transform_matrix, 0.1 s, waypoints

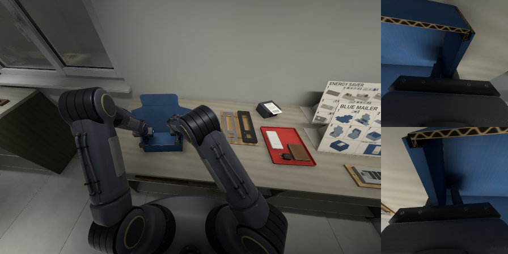R 553 58 822, 33 -9 -94, -4 99 -11, 30. L 539 287 830, 36 10 -93, -9 99 7, 16. Base. Head 0 50. Camera 48 1 1514, 64 0 -77, 0 -100 0
right matrix: -0.944 -0.036 0.328 0.553 -0.070 0.993 -0.093 0.058 -0.323 -0.111 -0.940 0.822; gripper: 0.030
left matrix: -0.929 -0.093 0.358 0.539 -0.060 0.993 0.102 0.287 -0.365 0.073 -0.928 0.830; gripper: 0.016
base: 0.000 0.000 0.000
head: 0.000 0.874

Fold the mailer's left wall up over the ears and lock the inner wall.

right matrix: -0.938 -0.021 0.345 0.554 -0.057 0.994 -0.095 0.057 -0.341 -0.109 -0.934 0.813
left matrix: -0.933 -0.099 0.347 0.538 -0.062 0.991 0.116 0.289 -0.356 0.087 -0.931 0.823; gripper: 0.013
base: 0.000 0.000 0.001
head: 0.012 0.869
